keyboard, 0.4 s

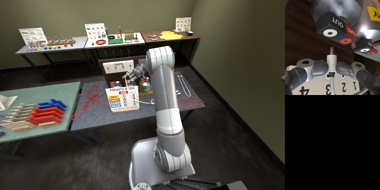R -109 623 774, -63 68 38, -57 -8 -82, 10, tips 0 -19 158, 30 95 176, 0 15 159, -30 96 176. Base. Camera 1667, 0 77 64, 100 0 0

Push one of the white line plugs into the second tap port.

> a6 r24 s2 i4 q4 l2 x10
